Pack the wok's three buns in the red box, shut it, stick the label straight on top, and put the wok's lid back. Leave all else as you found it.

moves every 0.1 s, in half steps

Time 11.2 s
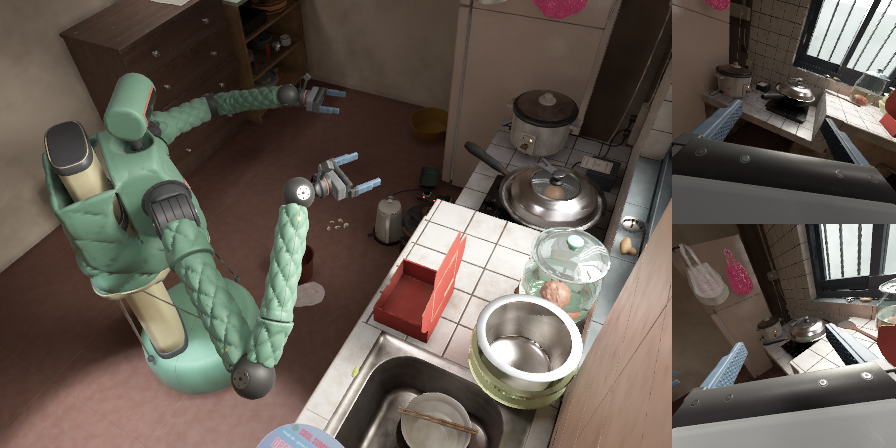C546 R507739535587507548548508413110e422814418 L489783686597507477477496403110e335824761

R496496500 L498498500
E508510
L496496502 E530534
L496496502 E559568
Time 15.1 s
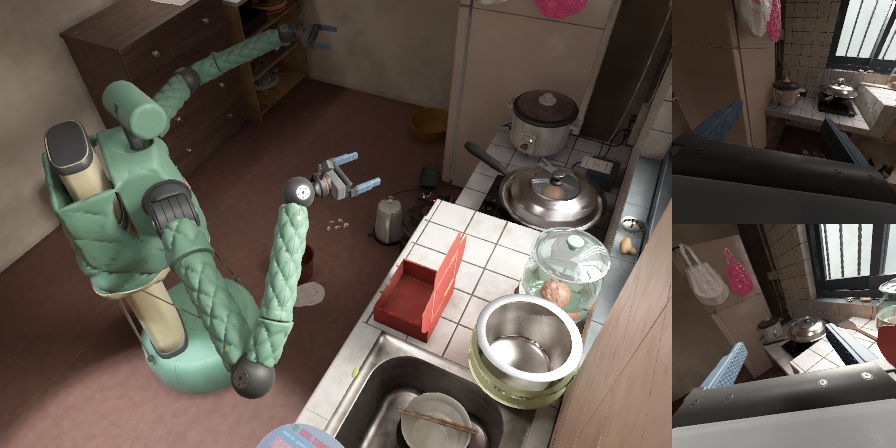C546 R507739535587507548548508413110e421814418 L480773799596511476474517405110e312797772

L420560650502482547500e480476504
L411558648499476547500e485476505
R498498499 L406554635496474544500e486480504
L401550626496472541500e486480504
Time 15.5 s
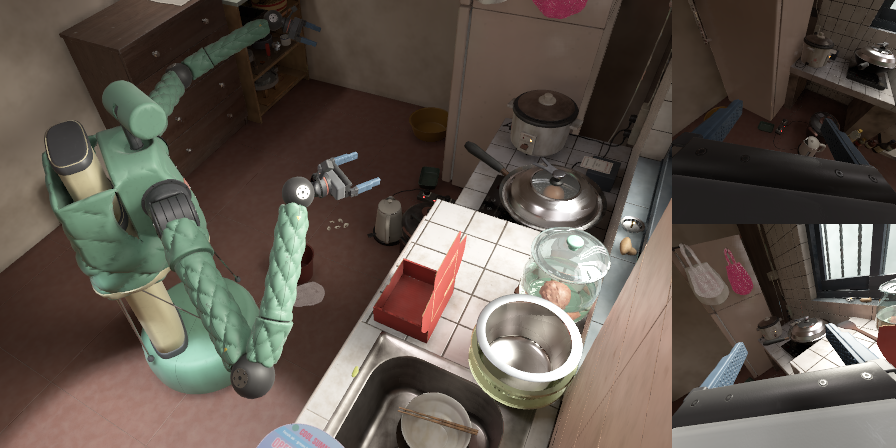C546 R507739536587507548548508413110e421814418 L464785827591539489485509402110e306792773

L399544619494472540500e489482501
L400536606494472534500e495486503
L410530586493474529500e496492502
L419526572495476524500e496492502
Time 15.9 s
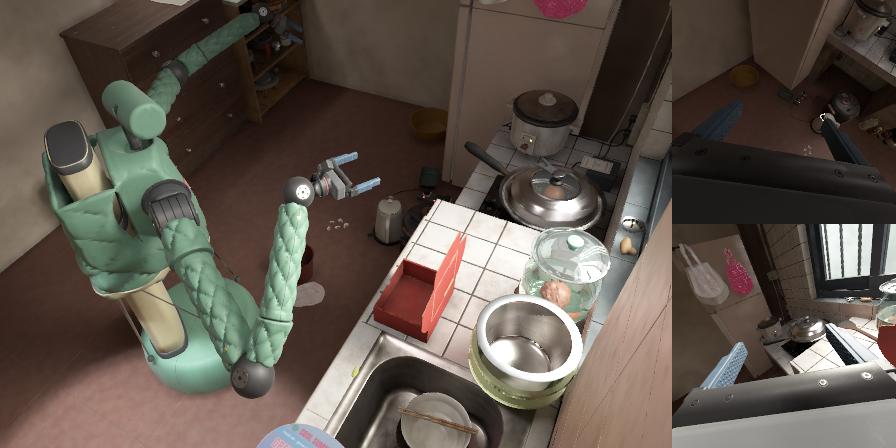C546 R507739536587507548548508413110e421814418 L442794851579561504504502400110e301789774

L434518554496480520500e502492501
L450510539497484516500e507496501
L466504524496490510500
L484500510499496504500
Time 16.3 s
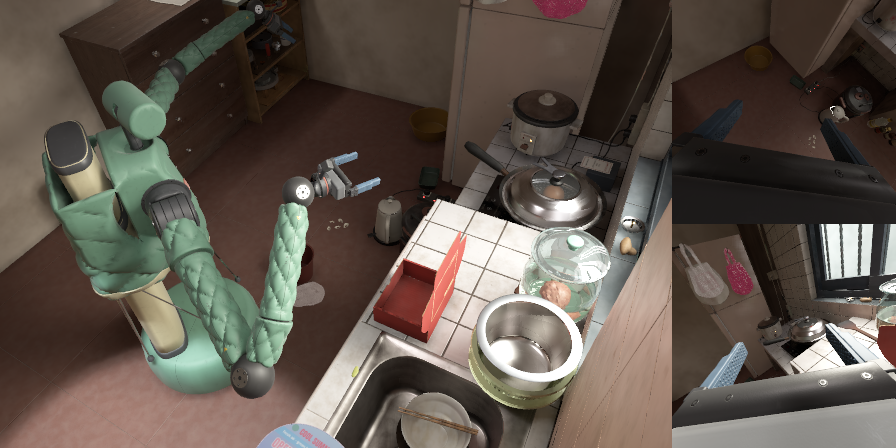C546 R507739536587507548548508413110e421814418 L431798861570571511516499401110e299787774

hold
hold
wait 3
L500494494
L498492493
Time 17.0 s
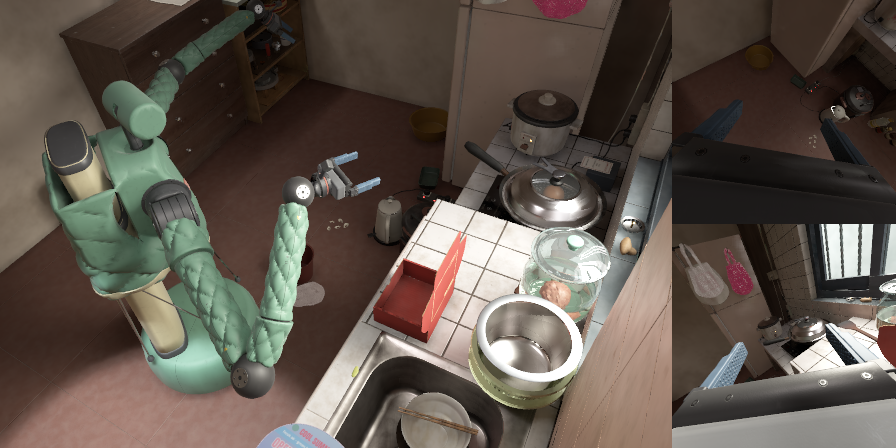C546 R507739536587507548548508413110e422814418 L430797860570571511516500401110e299787774

hold
hold
hold
B501500498
B503499492
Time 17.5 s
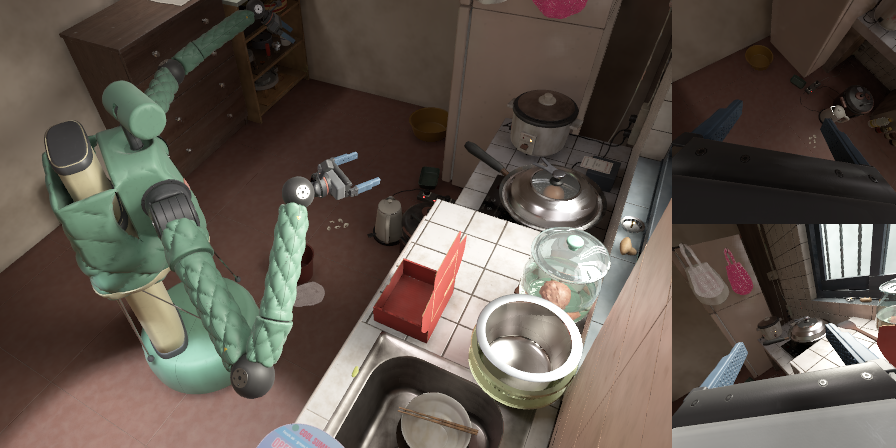C546 R507739535587507548548508412110e421814418 L431797860570571511515500401110e299787774

B506498483
B510498474
B513497465
B516496457
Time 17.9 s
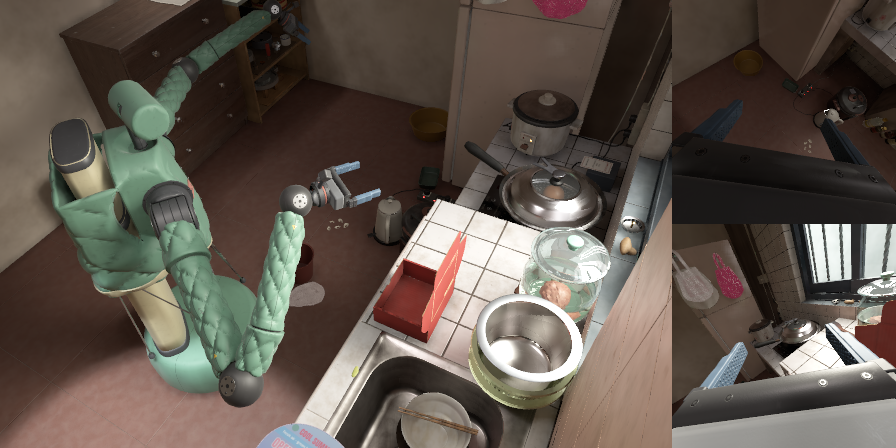C546 R508739522591507542541508409110e413814411 L456797851571571505508500400110e318787775

B520494448
B523494440
B525493434
L499494497 B526492428
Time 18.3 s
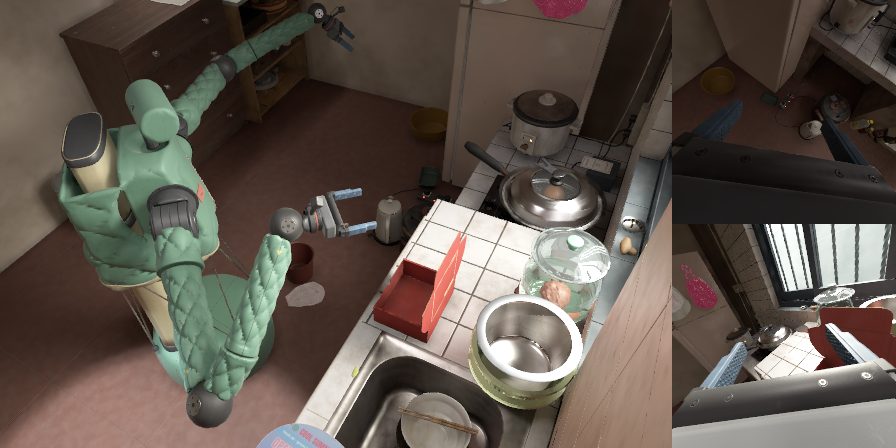C546 R505739491597507525525508403110e392814398 L511797824570571493490500400110e362787773

B528491424
B529491421
B530491418
B530491419
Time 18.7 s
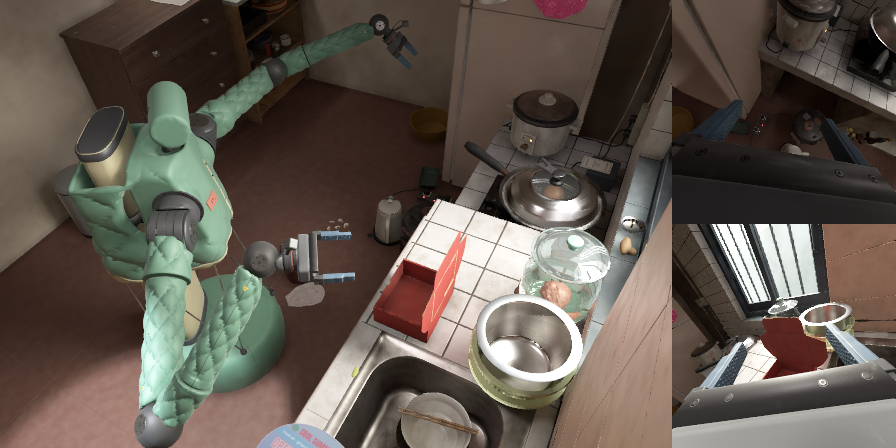C546 R492739450600507502501508400110e361814387 L576797772567571477467500405110e419787758

B530491419
B530491420
B529491423
B528491425
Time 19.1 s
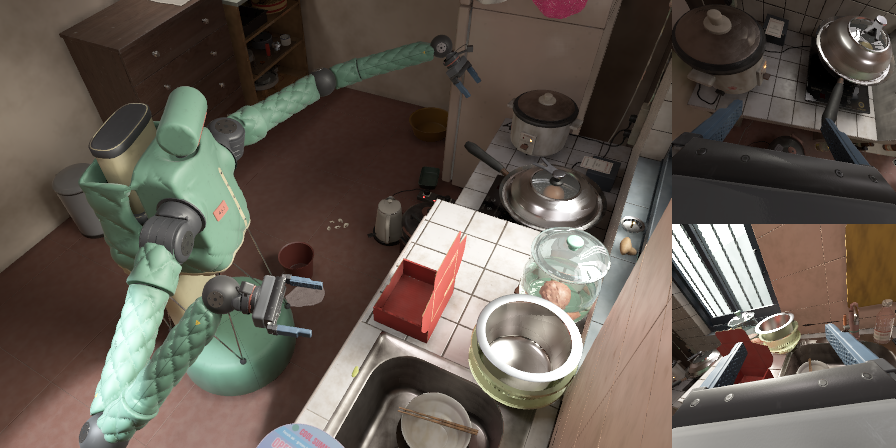C546 R470739413597507478478508403110e328814382 L629797706559571461446500416110e473787730

B525493432
B523494438
B520494444
B518495452
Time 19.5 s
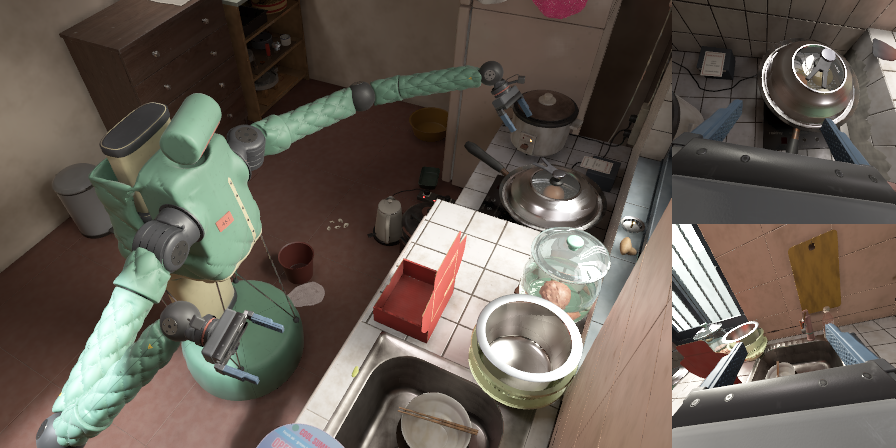C546 R447739388592507460460508409110e301814385 L657797647551571451431500427110e508787699

B515496460
B511497469
B508498479
B504499489
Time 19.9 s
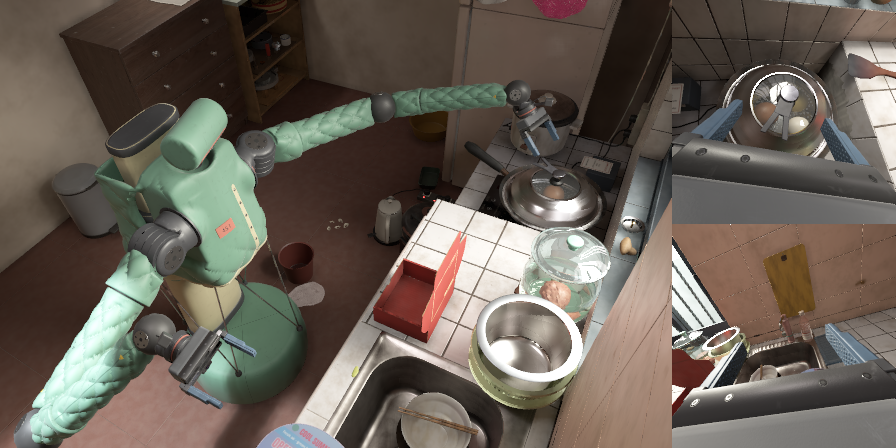C546 R433739377587507452451508413110e288814388 L668797614546571447424500435110e525787681

hold
hold
hold
hold
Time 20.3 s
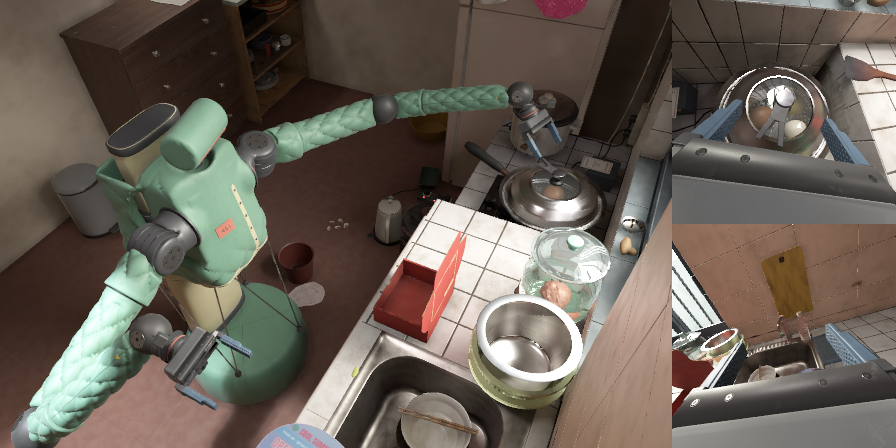C546 R432739377587507451451508413110e287814388 L668797612546571446424500435110e526787679

hold
hold
hold
E500498
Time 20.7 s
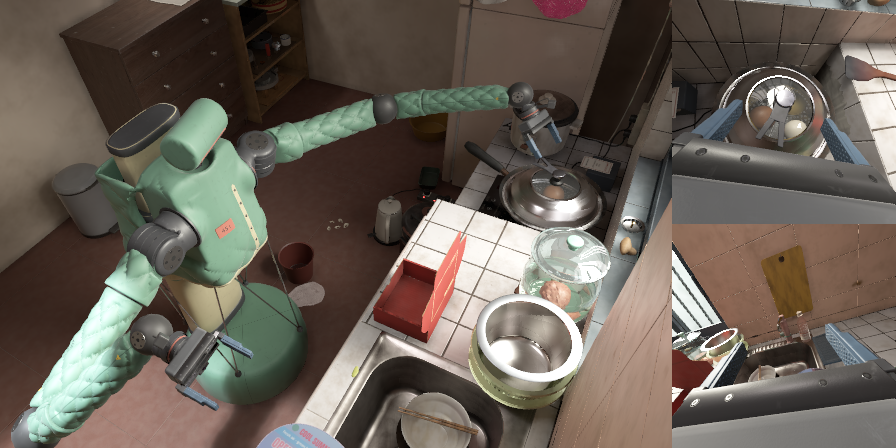C546 R432739377587507451451508413110e287814388 L668797612546571446424500435110e526787679

E499482
E499456
E498434
E499431
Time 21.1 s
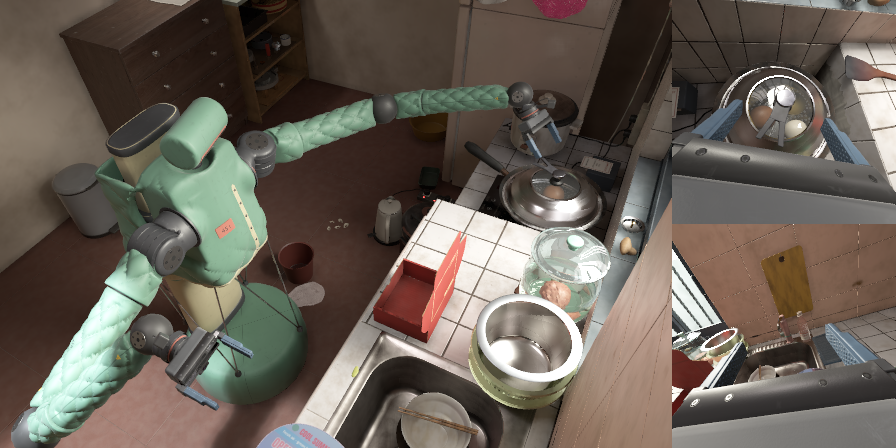C546 R432739377587507451451508413110e287814388 L668797612546571446424500435110e526787680

E499450
hold
hold
hold
